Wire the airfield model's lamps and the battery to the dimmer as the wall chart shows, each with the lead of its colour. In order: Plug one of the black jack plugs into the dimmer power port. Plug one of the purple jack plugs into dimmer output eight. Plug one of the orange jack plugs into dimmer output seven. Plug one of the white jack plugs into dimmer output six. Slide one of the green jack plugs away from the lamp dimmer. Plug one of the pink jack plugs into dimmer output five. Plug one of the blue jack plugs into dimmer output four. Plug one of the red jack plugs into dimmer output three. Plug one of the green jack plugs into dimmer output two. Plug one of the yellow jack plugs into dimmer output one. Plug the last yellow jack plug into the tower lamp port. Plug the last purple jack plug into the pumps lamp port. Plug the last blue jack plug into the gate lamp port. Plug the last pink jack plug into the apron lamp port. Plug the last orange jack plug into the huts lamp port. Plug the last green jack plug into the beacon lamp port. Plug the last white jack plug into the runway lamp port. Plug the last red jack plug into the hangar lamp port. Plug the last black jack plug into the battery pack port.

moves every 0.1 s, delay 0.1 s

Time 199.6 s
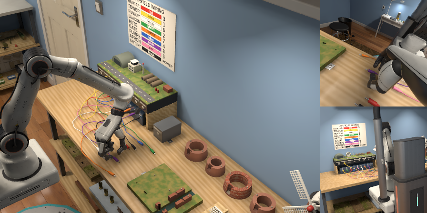C536 R448789552520595477425500434011t524543654i525590657m509562605r486557594l470555585e386672550

Ri500499500
R501504499500499501500t501505500i501495500
R500507497501499501500
R500510497501499501500i500495500
R501512498t500502501i500495500
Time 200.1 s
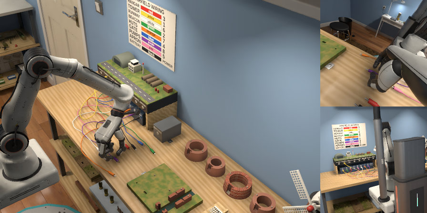C536 R448791552520595478425500434005t525548654i526586657m509562605r486557594l470555585e386672550

R501511500i500495500
R501507500t500503500i501494500
R500504500t500504500i501494500
Rt500504500i501494500
Rt500501499i500497498r500500499
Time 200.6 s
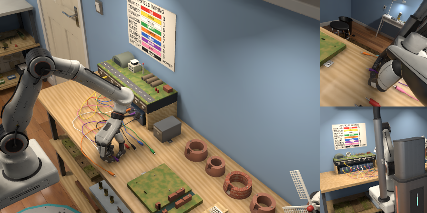C536 R448794552520596478426500433000t525551655i526579657m509562605r486557594l470555585e388673551

Rt500506496i501493495m500500496r500500496l500501497
Rt501511494i502489493m500499495l501500496
Rt501512494i502489493m500500495r500500496l501501496
Rt501509497i502492496m500500495r500500496l501501496
Rt500505498i501496498m500500495r500500496
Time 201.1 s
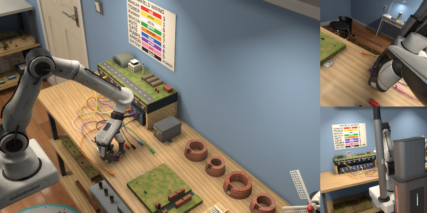C536 R448794552520596478426500433000t525552653i526577656m509561600r486557589l470556580e388673551

Rm500500496r500501496l500501497
R501502501t500505498i500495498m500500496r500501496l500501497
Rm500500496r500501496l500501497
R501503500t501506498m500500496r500501496l500501497
Rt501507497i502493496m500501497l500501497
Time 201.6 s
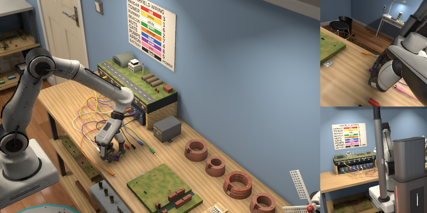C536 R448794552520596478426500433000t525552654i526578656m509562593r486558583l470558575e388673551

Rt501509497i502491496m500502498r499502498l500501498
R501501500t501510496i502490495m500502498r499502498
R501496500
R501490500500499500500r500502499
R501486501500496500500t501507497i501494497
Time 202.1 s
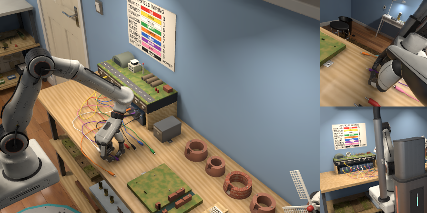C536 R448793552520596478426500433000t525552654i527577656m509564589r486560580l469559572e388673551

R501484504500492500500t500504499i500496499r500501499
R501483510499488500500
R500483516499485499500t501505498i501495498
R501484521499483499500i501494497
R501485523500482499500t501507497i501494496
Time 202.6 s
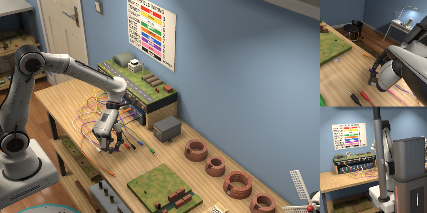C536 R448783558525595482441500419000t525552655i527577657m509564589r486561579l469559572e379669550

R502487525500481499500i501493496
R501488526500481499500t501508496
R501490527500482499500t501509496i501492496
R502490527500482499500t501510496i502491496
R502491527500481499500
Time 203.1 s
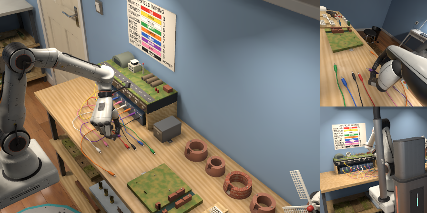C536 R449775573531595491473500404000t525552655i526577657m509564589r486561579l469559572e369666549

R502491526500481499500
R502491526501482499500
R503490527501482499500
R502490527501481499500
R502490527501481499500t501508496i501492495
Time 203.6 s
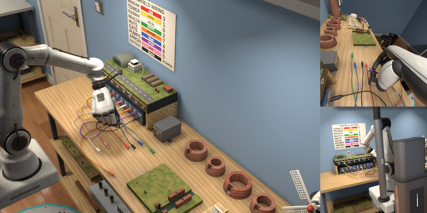C536 R449769588534594501505499400000t525552655i527577658m509564589r486561579l469559572e363664547

R503491525501481499500t501507496i501493496
R503491526501481499500t501506497i501494497
R503491526501481499500t501507496i501493496
R504492526501482499500t501508496i501492496
R506496522501484499500t501509495i501491495
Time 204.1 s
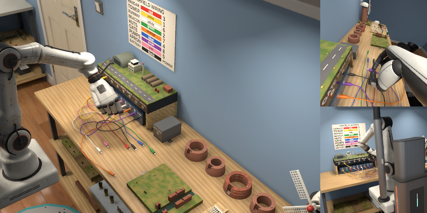C536 R450763605533593515543499410000t525552655i526577657m509564589r486561579l469559572e357662544

R508501519501486500500
R509505513501490500500t502510495
R509508506502495500500
R505507501
hold
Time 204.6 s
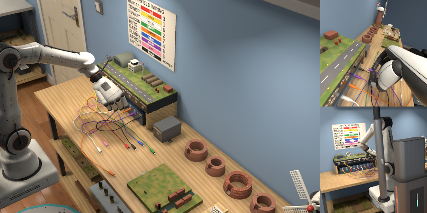C536 R453763614530593522559500419000t525552655i526577657m509564589r486561579l469559572e357662544

R502501499500500500500t501508496i501493496
Rt501506497i501495497
Rt501505498i501496498
R501502498m500500501r499500500
R502502499
